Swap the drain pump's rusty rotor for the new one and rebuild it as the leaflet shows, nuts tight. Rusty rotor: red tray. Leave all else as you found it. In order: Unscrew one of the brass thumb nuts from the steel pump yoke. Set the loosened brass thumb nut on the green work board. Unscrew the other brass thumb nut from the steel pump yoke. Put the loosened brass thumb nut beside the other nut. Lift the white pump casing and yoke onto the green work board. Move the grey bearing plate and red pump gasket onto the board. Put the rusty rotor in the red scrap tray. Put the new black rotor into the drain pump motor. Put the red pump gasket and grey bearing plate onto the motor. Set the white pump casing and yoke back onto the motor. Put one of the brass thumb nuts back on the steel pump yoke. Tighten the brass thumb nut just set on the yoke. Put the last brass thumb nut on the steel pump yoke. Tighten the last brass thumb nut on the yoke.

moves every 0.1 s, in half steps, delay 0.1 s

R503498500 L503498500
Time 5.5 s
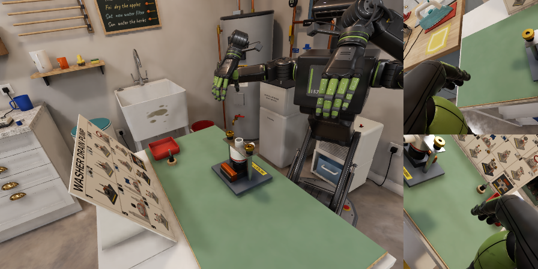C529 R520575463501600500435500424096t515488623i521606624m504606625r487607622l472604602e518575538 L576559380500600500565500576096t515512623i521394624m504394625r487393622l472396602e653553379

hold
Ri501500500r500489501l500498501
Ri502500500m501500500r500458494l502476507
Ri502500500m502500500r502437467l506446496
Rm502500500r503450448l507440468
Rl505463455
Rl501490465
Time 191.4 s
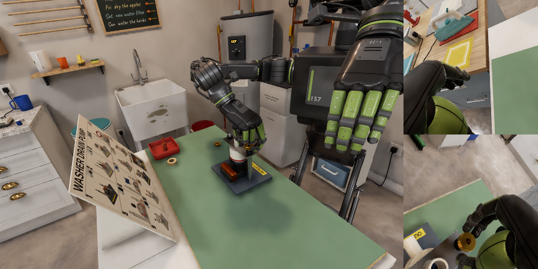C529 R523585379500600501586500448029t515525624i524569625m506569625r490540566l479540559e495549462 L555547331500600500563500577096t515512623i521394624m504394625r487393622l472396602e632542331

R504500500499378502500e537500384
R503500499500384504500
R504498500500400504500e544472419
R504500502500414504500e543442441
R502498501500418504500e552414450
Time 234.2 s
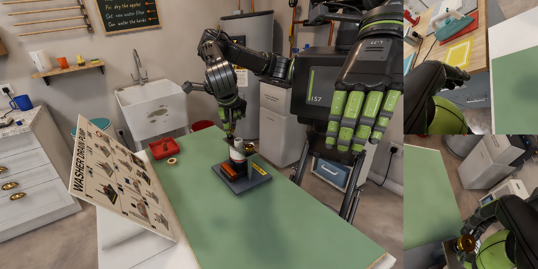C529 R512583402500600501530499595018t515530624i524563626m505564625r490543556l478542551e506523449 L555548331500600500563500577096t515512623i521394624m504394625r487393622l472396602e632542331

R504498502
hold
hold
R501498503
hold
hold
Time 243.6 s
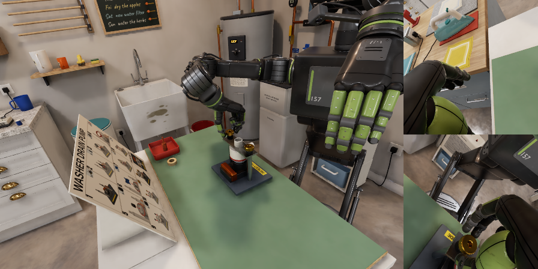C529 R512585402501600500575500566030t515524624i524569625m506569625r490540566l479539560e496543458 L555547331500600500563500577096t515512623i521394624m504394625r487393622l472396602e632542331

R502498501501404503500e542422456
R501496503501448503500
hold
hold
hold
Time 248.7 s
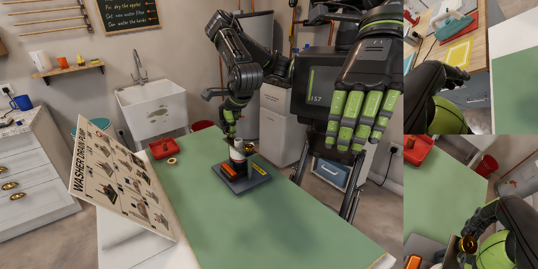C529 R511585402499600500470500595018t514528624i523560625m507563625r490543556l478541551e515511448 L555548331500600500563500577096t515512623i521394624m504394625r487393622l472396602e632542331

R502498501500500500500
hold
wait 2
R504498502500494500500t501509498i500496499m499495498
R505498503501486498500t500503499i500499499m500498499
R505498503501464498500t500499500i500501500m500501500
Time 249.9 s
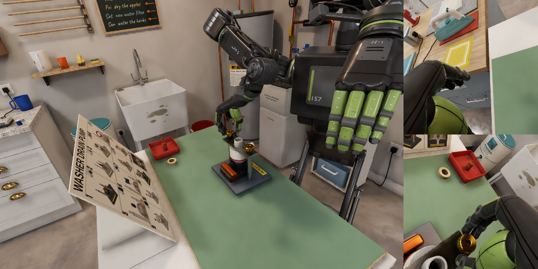C529 R512586402501600501412500548028t514523624i524566625m506568625r490543556l478541551e513509456 L556548331500600500563500577096t515512623i521394624m504394625r487393622l472396602e632542331

R501498503499380502500
R501496503498380504500
R502496501496384503500
R504496502497390501500
R502496501499398502500i500501500m500501500r500500501l500500501
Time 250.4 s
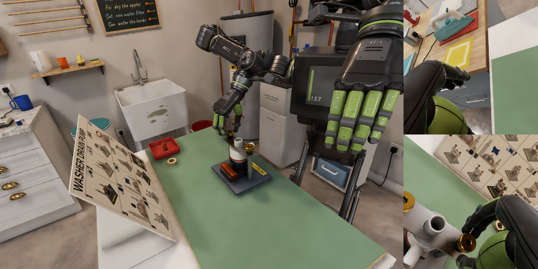C529 R512586402500600501417500444028t514524624i524566625m506568625r490543556l478541551e504520483 L555547331500600500563500577096t515512623i521394624m504394625r487393622l472396602e632542331

R502496501499404502500t501500500r500499502e494562574
R500498500499410502500l500499501
R500496500497414501500r500499502l500500501
R500496500498416499500i500501500r500498503l500500501e490550515
R499498502499414502500r500497504l501498506e485550494
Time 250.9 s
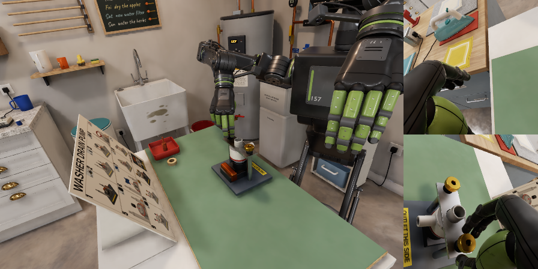C529 R512585402500600501489501401029t514524624i524567625m506569625r490542558l478541552e501536501 L555547331500600500563500577096t515512623i521394624m504394625r487393622l472396602e632542331

R499500502499412502500i500502500l501498505e482544474
R500498500499408502500r500500502e480534457
R503498499499402502500r500500502l500500502
R503500499501392503500r500500502
R503500499501384503500t501501500r500500502l500500502
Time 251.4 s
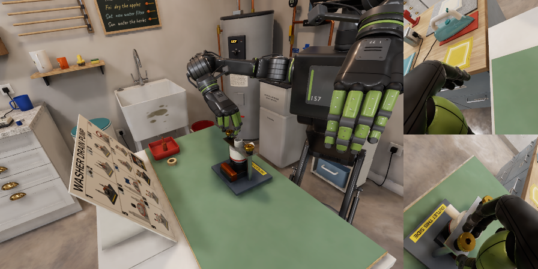C529 R512586403500600500569500428030t514524624i524569625m506569625r490539563l478539558e497546494 L555547331500600500563500577096t515512623i521394624m504394625r487393622l472396602e632542331

R504498500501382503500e490490392
R504498500501380503500r500501501
R504498500501378503500r500501501e505492389
R504500502501384503500r500501501
R504500502501394503500e516482415
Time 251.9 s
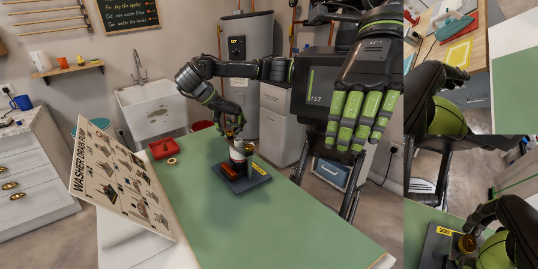C529 R512585402501600500596499529030t515525624i524569625m506569625r490540565l478539560e495545467 L555548331500600500563500577096t515512623i521394624m504394625r487393622l472396602e632542331

R503500499500400504500e528438431
R503500499500392504500e543402441
R503496504500396504500e544410451
R503496504501434503500
R501498503501476503500e511484488
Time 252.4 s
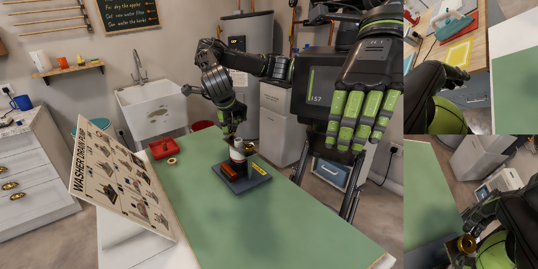C529 R512585402500600500534500594030t515525624i524569625m506569625r490540566l478539560e502529451 L556547331500600500563500577096t515512623i521394624m504394625r487393622l472396602e632542331

R499500502
R499498502500500500500
hold
hold
R504498502500502500500t500504500i500496500m500495500
R502498501500504500500
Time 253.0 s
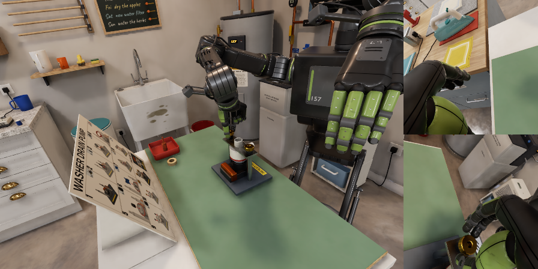C529 R512586402500600500530499595030t515525624i524569625m506569625r490540566l478539560e504527450 L555548331500600500563500577096t515512623i521394624m504394625r487393622l472396602e632542331

R502498501500506500500t500501500i500496500m500495500
R502498501500506500500t500499500i500496500m500495500
R502498501500508500500i500496500m500495500
R502498501500512500500i500496500m499500500
R502498501500530500500i500496500m500501499
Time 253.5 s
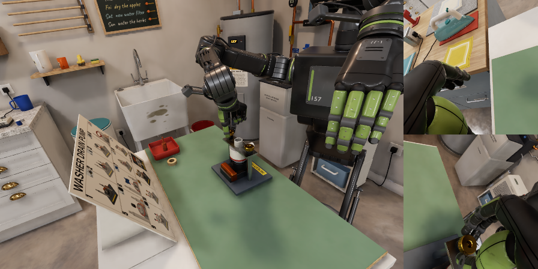C529 R512586402500600501535499594022t515525624i524563625m507563626r490540566l478539560e504528450 L555548331500600500563500577096t515512623i521394624m504394625r487393622l472396602e632542331

R502498501500552500500i500495500e494502515
R502498501500580500500t500504499i499499499m500497499
R503498499498606499500t501509499i499498499m500494499r500500498l501500498e483504552
R501498498498620499500t501513497i499496498m499491498r500500497e476518574
R500496500498620499500t501513497i499493498m499491497r500500497l501501497e473536592
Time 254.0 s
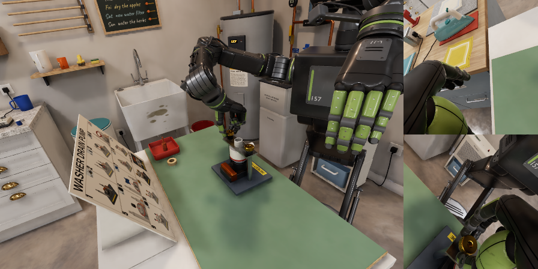C529 R512586402500600501581500558020t515528624i524561625m506564626r490540565l478539559e501529458 L555548331500600500563500577096t515512623i521394624m504394625r487393622l472396602e632542331

R500496500499620497500t500511497m499490496r500500497
R500496500499620497500m500490496r500500497l501500498e488536607
R500494500498620499500r500500497l500500498
R499494502498618499500r500500497l500500498e512512604
R500494500498610499500
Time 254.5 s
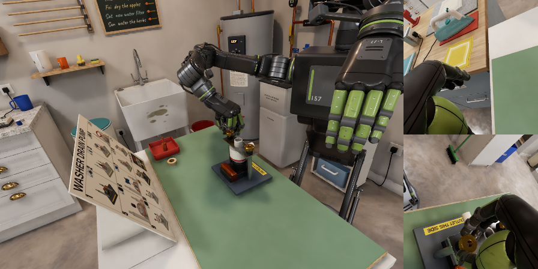C529 R512586402500600501588501453018t516530624i524561625m506564626r490540561l479540555e497537484 L555547331500600500563500577096t515512623i521394624m504394625r487393622l472396602e632542331

R500494500498598499500r500501497l500501498
R499494502497590501500e518490551
R499494502499582502500
R502494501499578502500r499501499l500501498
R501496503500578500500e504494505
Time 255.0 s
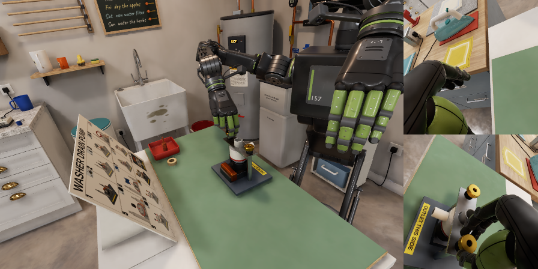C529 R512586402501600501518501402018t516530624i524561625m506564626r490541557l479541553e501536501 L555547331500600500563500577096t515512623i521394624m504394625r487393622l472396602e632542331

R501496503500580500500e494506486
R501496503502582501500t499510497r500502499e486508467
R500496504502586501500e486492449
R500498504502596501500
R502498505503604499500
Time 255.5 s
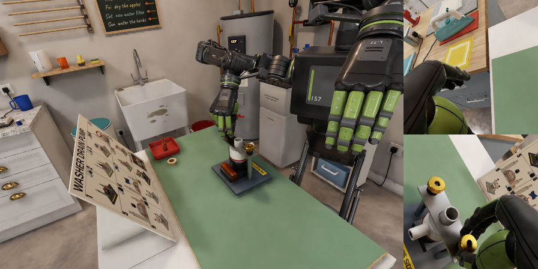C529 R512586402501600500445501417018t516530624i524561625m506564626r490543556l478542551e500535496 L555548331500600500563500577096t515512623i521394624m504394625r487393622l472396602e632542331

R502498505503612499500e511434386
R502500505504620500500
R502500505504622500500e525452377
R503500506504622500500e533460388
R503500506505622498500e540464404
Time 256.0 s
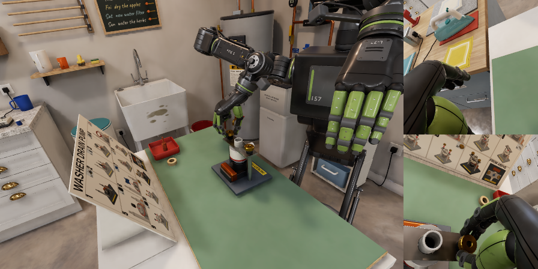C529 R512586402501600499400501506018t516529624i524561625m506564625r490543556l478542551e503521468 L555548331500600500563500577096t515512623i521394624m504394625r487393622l472396602e632542331

R503500506504622497500e546464418
R504500505504622497500e539474432
R504500505503610499500e541472445
R505500503503564499500e531478467
R505498503501522498500
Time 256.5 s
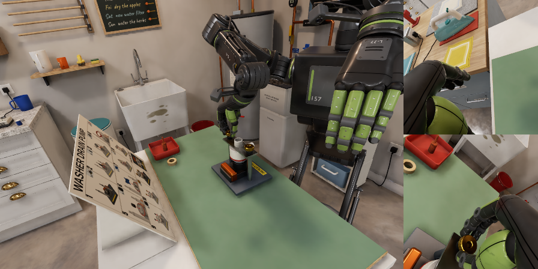C529 R511586402500600500459500591018t516528624i524560625m506563625r490543556l478542551e514512449 L555547331500600500563500577096t515512623i521394624m504394625r487393622l472396602e632542331

hold
hold
R502498501500500500500
hold
R504498502
